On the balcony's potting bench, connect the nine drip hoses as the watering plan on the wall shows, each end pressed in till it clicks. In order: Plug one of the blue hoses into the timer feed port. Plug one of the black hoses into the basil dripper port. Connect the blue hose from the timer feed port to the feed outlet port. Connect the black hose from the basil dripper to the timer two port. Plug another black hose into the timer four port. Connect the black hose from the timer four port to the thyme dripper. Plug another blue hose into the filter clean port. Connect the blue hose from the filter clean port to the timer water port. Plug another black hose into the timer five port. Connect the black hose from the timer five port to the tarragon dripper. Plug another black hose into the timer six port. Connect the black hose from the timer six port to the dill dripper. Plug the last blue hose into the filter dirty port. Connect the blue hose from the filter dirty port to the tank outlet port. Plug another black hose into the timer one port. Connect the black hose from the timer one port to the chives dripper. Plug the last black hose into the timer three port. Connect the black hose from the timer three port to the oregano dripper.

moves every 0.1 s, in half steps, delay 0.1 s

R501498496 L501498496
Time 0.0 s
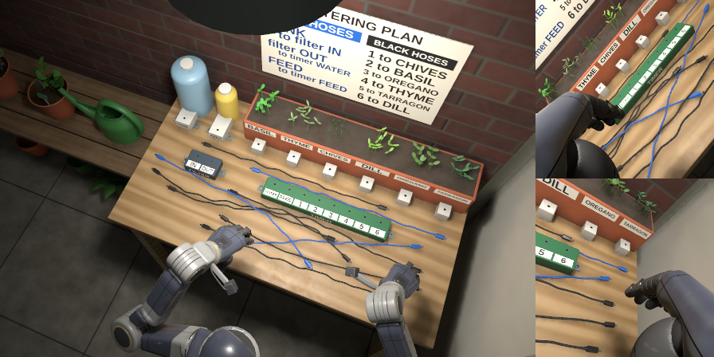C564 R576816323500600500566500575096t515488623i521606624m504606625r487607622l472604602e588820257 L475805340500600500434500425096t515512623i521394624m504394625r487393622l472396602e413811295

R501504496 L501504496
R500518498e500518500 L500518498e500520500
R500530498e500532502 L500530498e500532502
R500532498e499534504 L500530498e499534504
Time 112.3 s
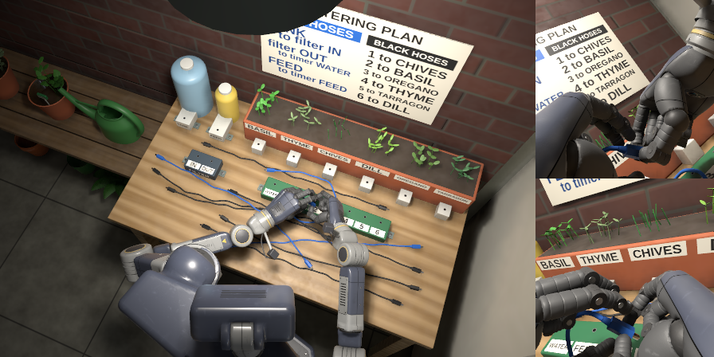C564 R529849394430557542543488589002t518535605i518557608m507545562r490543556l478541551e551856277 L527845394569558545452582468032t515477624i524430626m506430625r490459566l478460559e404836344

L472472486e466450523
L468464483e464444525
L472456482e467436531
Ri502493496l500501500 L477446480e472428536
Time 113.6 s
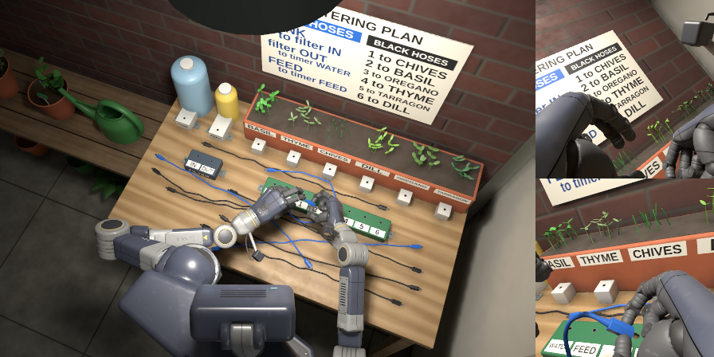C564 R529849394430557542543488589002t518535605i520557608m507545562r490543556l478542551e551855277 L517827387569558545452582468031t515476624i524430626m506430625r490460566l479461559e391812354

L501500506500498500500
L502500512500496500500e505508505
L504500517500496502500e507510505
R500498498 L503502521498494502500e509510507
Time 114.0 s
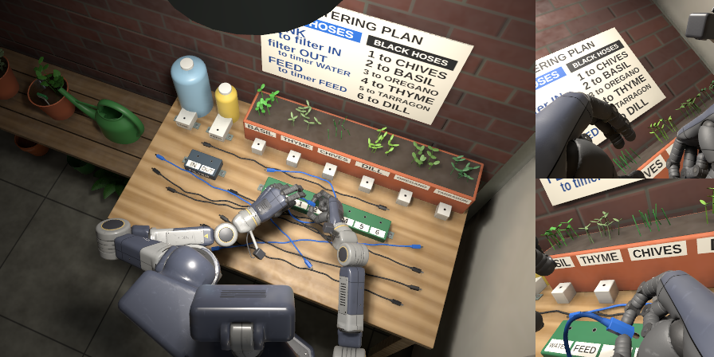C564 R529850394430557542543488589002t518535605i520557608m507545562r490543556l478542551e551855277 L517827390568558546453582467031t515476624i524430626m506430625r490460566l479461559e392813354

L502502527496492501500e511510510
L501504533494490501500e511510510
L499506536492488501500e513510510
L496510538490488502500e511510510
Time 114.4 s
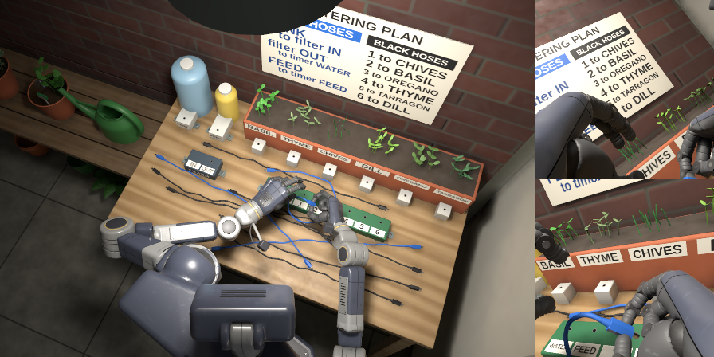C564 R529849394430557542543488589002t518535605i520557608m507545562r490543556l478542551e551855277 L517828397564560547454580461031t515476624i524430626m506430625r490460566l479461559e394815356

L496512540486488502500e513510510
L494514540484486502500e512508512
L494518540481486503500e514510512
L494518540477486503500e516512513
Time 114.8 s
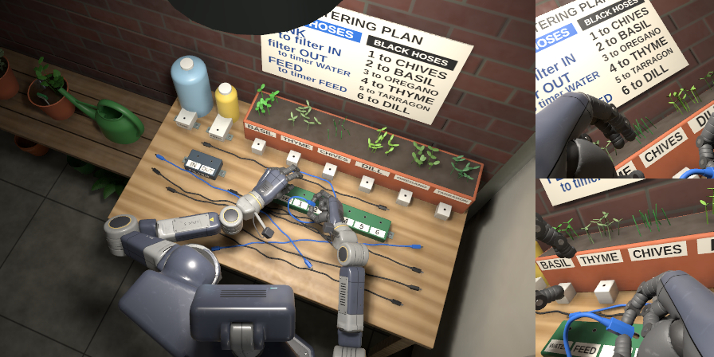C564 R529849394430557542543488589002t518535605i520557608m507545562r490543556l478542551e551855277 L516832406558567546457573447031t515476624i524430626m506430625r490460566l479461559e396817358

L494518538475486502500e516512513
Rt501503500i500492495 L497520532476490500500e517512511
L500520528474492500500e517512511
L503520523470492499500e520512513
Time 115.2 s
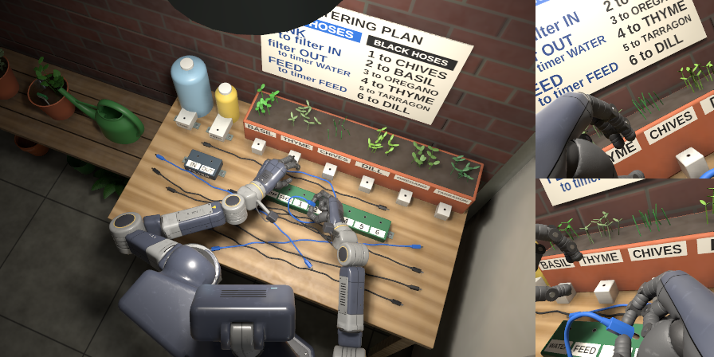C564 R529849394430557542543488589002t518534606i518556608m507545562r490543556l478542551e551855277 L515837415554576536463559429031t515476624i524430626m506430625r490460566l479461559e400820361

L505518517468494499500e520512513
L508514511468498497500e520514513
Rt501505498i502494496 L512510504468500495500e521514511
L517508496467504493500e521512511
